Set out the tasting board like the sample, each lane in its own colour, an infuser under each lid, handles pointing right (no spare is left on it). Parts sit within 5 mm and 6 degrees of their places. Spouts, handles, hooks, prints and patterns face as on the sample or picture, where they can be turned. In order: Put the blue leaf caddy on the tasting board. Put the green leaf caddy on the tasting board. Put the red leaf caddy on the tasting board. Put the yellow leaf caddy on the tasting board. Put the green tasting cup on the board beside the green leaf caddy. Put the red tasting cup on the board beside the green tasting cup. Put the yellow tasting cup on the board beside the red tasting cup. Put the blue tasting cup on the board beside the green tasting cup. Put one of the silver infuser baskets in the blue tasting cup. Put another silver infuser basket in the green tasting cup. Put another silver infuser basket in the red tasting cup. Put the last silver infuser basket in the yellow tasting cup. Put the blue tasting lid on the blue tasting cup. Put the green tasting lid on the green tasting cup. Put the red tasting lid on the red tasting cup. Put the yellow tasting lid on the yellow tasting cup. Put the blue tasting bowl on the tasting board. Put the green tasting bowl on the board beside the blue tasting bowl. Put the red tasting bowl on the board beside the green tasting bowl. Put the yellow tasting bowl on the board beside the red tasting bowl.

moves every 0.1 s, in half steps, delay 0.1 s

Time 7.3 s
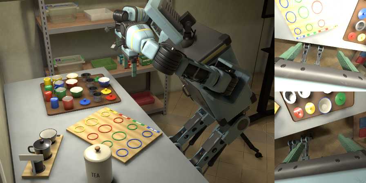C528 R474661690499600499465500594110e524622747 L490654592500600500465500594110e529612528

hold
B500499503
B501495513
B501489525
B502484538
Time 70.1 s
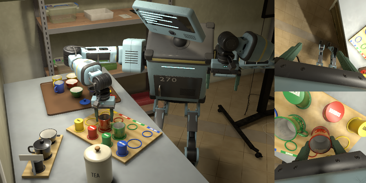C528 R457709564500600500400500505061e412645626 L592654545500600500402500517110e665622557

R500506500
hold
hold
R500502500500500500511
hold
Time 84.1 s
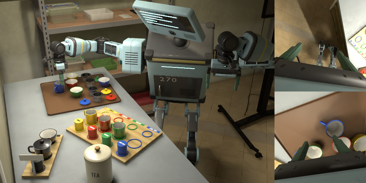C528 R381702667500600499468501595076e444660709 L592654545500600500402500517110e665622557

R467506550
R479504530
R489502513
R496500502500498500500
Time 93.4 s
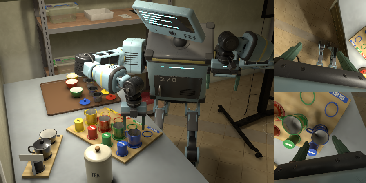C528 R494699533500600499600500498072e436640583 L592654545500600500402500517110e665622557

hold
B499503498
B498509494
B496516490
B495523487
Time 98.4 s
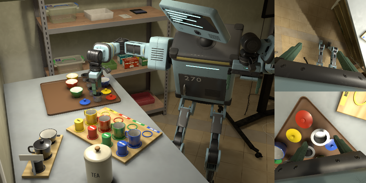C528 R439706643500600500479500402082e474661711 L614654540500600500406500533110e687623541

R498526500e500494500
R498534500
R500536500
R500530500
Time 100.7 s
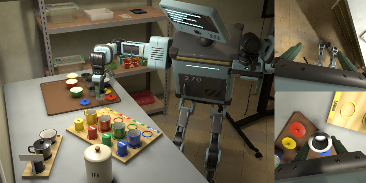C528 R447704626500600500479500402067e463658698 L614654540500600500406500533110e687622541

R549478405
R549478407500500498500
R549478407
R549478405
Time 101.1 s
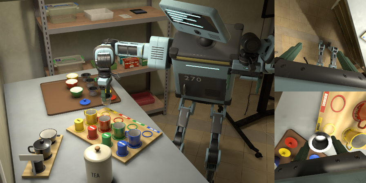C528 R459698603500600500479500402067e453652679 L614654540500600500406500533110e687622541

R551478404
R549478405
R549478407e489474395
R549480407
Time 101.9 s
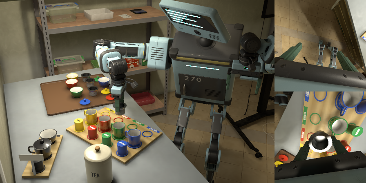C528 R479690564500600501479500402067e452639632 L614654540500600500406500533110e687622541

R550498402
R549500405
R544502415
R537506428
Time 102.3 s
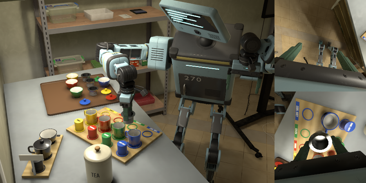C528 R489690543500600501479501402067e460637611 L614654540500600500406500533110e687622541

R525514451
R513516473
R505510489
hold
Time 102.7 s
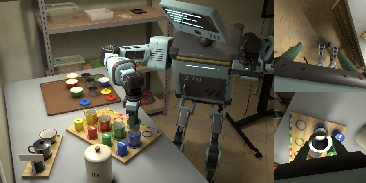C528 R494692533500600500479500402067e465637604 L614654540500600500406500533110e687622541

R500500500
hold
R498504500
R498520502e496516500
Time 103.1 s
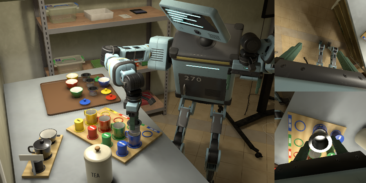C528 R494693533500600500479500402067e465637604 L614654540500600500406500533110e687622541

R498538504
R498550504
R500550502
R502540500
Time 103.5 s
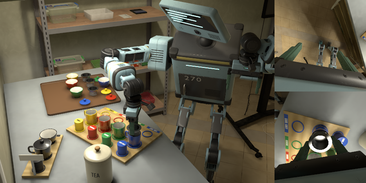C528 R494702534500600500479500402067e464642604 L614654540500600500406500533110e687622541

R502526500498500500500
R500516500
R500510500
R500504500
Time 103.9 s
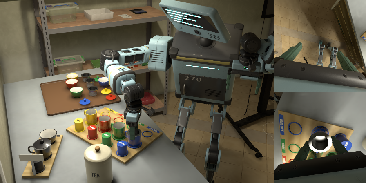C528 R494706534500600499479499402067e464644604 L614654540500600500406500533110e687622541

hold
hold
R500502500500500500511
hold
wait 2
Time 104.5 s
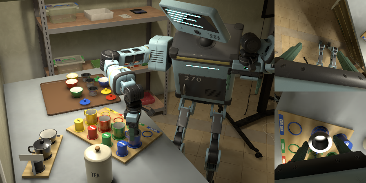C528 R494707534500600499479499402078e464644604 L614654540500600500406500533110e687622541

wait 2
R500480500
R498458500
R497438506e497478508
R490432517e490476521
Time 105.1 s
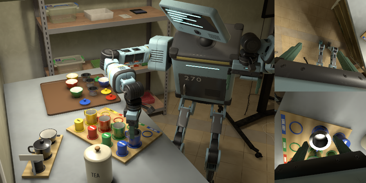C528 R494701534500600499479499402078e464641605 L614654540500600500406500533110e687622541

R475448547500502500500e474482545
R461472574500504500504e459494572
R453494591502506500500
R449506596502506500500
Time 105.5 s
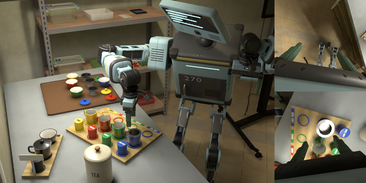C528 R488691546500600499477499403082e456639619 L614654540500600500406500533110e687622541

R450514598500508500500
R452512597500510500500
R452512597502510500500
R450512598502510500500
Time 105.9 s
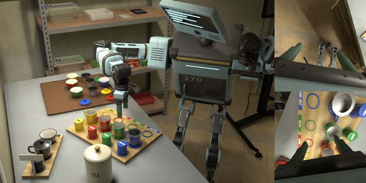C528 R477694567500600499471499404082e450642642 L614654540500600500406500533110e687623541

R450512598502512500500
R450512598500512500500
R451512595500512500500
R451512595502512500500
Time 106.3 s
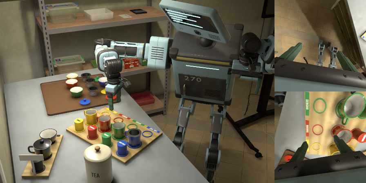C528 R467697588500600499463499407082e450648667 L614654540500600500406500533110e687623541

R449512596502512500500
R449512596502512500500e532530601
R450512598500510502500e540522596
R450512598500510502500e548522594
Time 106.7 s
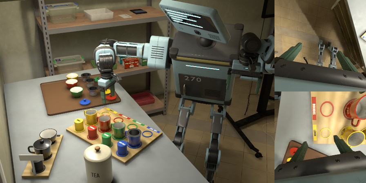C528 R456700609500600499455500411082e457655689 L614654540500600500406500533110e687622541

R450512598502512500500
R451510593502512500500
R449514596502510502500
R449512596500510502500
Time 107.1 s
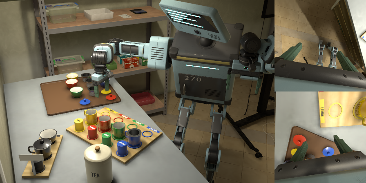C528 R446703630500600500448500415082e468660705 L614654540500600500406500533110e687622541

R450512598500510500500
R451512595500508500500e549506547
R455512589502506502500
R460508576502504502500
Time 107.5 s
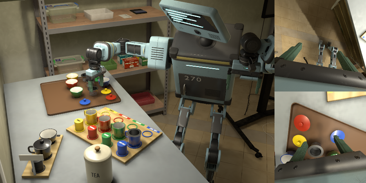C528 R434706654500600500442500419082e479662715 L614654540500600500406500533110e687622541

R469506555
R481504534
R491502515
hold
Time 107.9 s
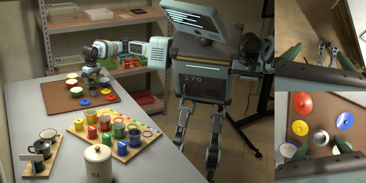C528 R430707662500600500441500419082e482663718 L614654540500600500406500533110e687622541

R500500500
hold
R500502500
R502512500
R502524500498500498500
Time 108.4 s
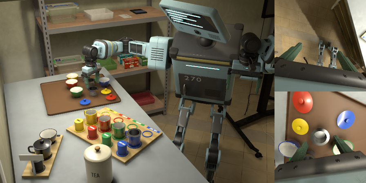C528 R430708662500600500441500419082e482663718 L614654540500600500406500533110e687622541

R502532500
R500534500
R500528500
R500518500
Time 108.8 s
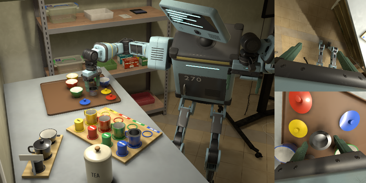C528 R430715662500600499441500419082e483665718 L614654540500600500406500533110e687622541

R500508500
R500504500
hold
hold
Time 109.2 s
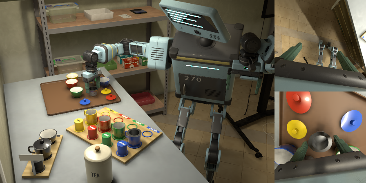C528 R430716662500600499441500419082e483665718 L614654540500600500406500533110e687622541

R500498500500500500481
hold
R500500500
hold
R500500500500500500494
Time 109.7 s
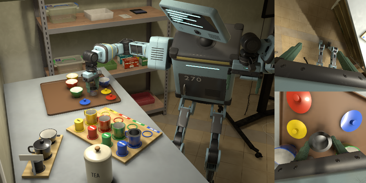C528 R430716662500600499441500419066e483665718 L614654540500600500406500533110e687622541

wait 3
R502482498500500500490
R503464494
R510458475
R519462454
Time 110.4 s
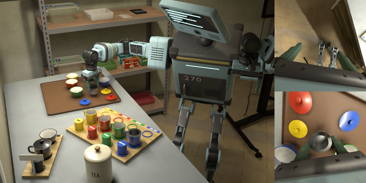C528 R430711661500600499441499419066e482664717 L614654540500600500406500533110e687622541

R529470429
R537476412
R540478403e449480455
R542478401
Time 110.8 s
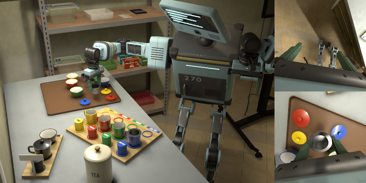C528 R438704642500600500441500419066e473661710 L614654540500600500406500533110e687622541

R540480401
R540478401
R540478403
R540478403
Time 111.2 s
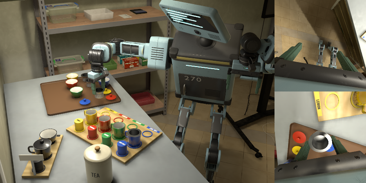C528 R445699624500600500441500419066e461657696 L614654540500600500406500533110e687622541

R540478401
R540478401
R540480403
R540480403
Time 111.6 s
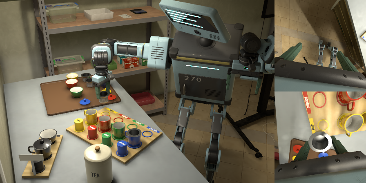C528 R454694602500600500441500419066e452651676 L614654540500600500406500533110e687622541

R542480401
R540484401500500500500
R540488401e493476394
R540492399
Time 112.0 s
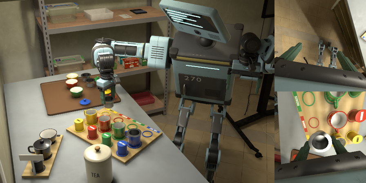C528 R463690581500600500441500419066e449643653 L614654540500600500406500533110e687622541

R542498399
R540498401
R539504410
R532508420
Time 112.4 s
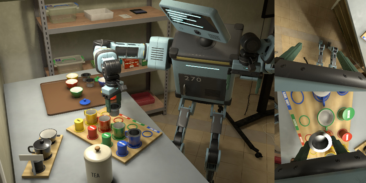C528 R471689559500600500441500419066e452639631 L614654540500600500406500533110e687622541

R523512445
R511514471e509508471
R503510490
hold
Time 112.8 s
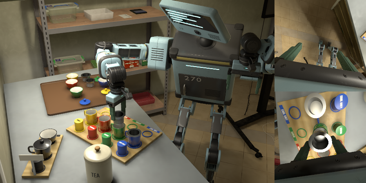C528 R475692549500600500441500419066e455640623 L614655540500600500406500533110e687623541

R500498500
hold
R500504502
R500520502
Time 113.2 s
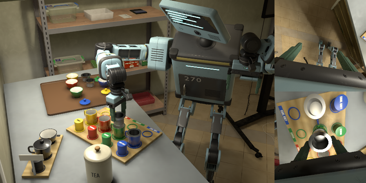C528 R476693549500600500441500419066e454640623 L614654540500600500406500533110e687623541

R500538504
R500550504
R500552502
R500540500
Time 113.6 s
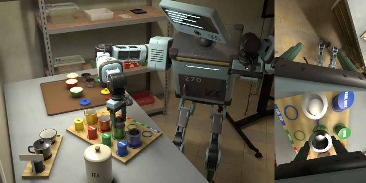C528 R475702549500600500441500419066e454643623 L614654540500600500406500533110e687623541

R500528500
R502516500
R500508500
R500504500
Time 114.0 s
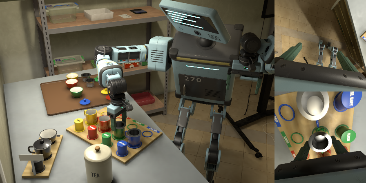C528 R476706549499600500441499419066e454644623 L614654540500600500406500533110e687623541

hold
hold
R500502500500500500511
hold
hold
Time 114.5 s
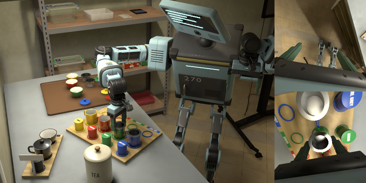C528 R476707549499600499441499419075e454644623 L614654540500600500406500533110e687623541

hold
hold
hold
R500480500
R498460502
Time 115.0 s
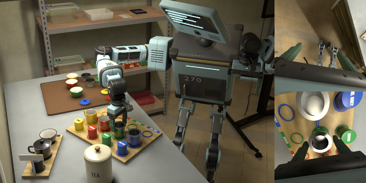C528 R476705549499600500441499419077e454644623 L614654540500600500406500533110e687623541

R495442509
R492438523
R479454552
R468476582502502500505
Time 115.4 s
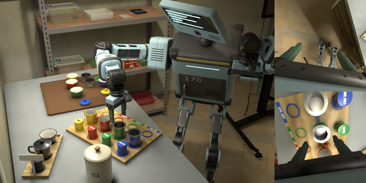C528 R473694555499600499441499419077e452639630 L614654540500600500406500533110e687623541

R461496594502504500500
R462506598500506500500
R462510598500506500500
R462510600500506500500
